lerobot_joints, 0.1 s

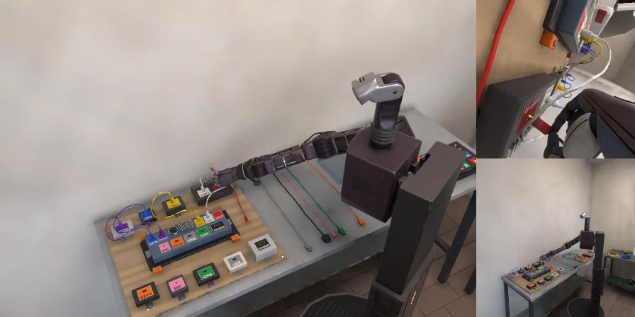R joints 52 8 -78 56 -16 -13 -1, 662 75 85, 92 -7 -40, 6 100 -3, 0, tips 14 30 91, 16 44 93, 6 38 53, -9 36 47, -19 36 42. Torso joints 771. Base. Camera -308 954 1311, 52 -55 -65, -75 -65 -6
{"j1.pos": 52.4, "j2.pos": 8.3, "j3.pos": -78.1, "j4.pos": 56.0, "j5.pos": -16.4, "j6.pos": -12.9, "j7.pos": -0.8, "grip.pos": 0, "thumb_x.pos": 13.8, "thumb_y.pos": 30.5, "thumb_z.pos": 91.2, "index_x.pos": 15.7, "index_y.pos": 44.1, "index_z.pos": 92.7, "middle_x.pos": 5.7, "middle_y.pos": 37.6, "middle_z.pos": 52.9, "ring_x.pos": -8.7, "ring_y.pos": 36.1, "ring_z.pos": 47.1, "little_x.pos": -18.5, "little_y.pos": 35.6, "little_z.pos": 42.3, "t1.pos": 771.4, "forward.pos": 0.0, "left.pos": 0.0, "turn_left.pos": 0.0}

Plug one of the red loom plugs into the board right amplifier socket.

{"j1.pos": 51.6, "j2.pos": 9.0, "j3.pos": -78.0, "j4.pos": 57.8, "j5.pos": -16.7, "j6.pos": -14.0, "j7.pos": -0.9, "grip.pos": 0, "thumb_x.pos": 15.2, "thumb_y.pos": 37.7, "thumb_z.pos": 87.9, "index_x.pos": 17.0, "index_y.pos": 36.9, "index_z.pos": 88.3, "middle_x.pos": 5.7, "middle_y.pos": 37.6, "middle_z.pos": 52.9, "ring_x.pos": -9.0, "ring_y.pos": 35.4, "ring_z.pos": 46.8, "little_x.pos": -18.2, "little_y.pos": 35.6, "little_z.pos": 42.1, "t1.pos": 771.3, "forward.pos": 0.0, "left.pos": 0.0, "turn_left.pos": 0.0}
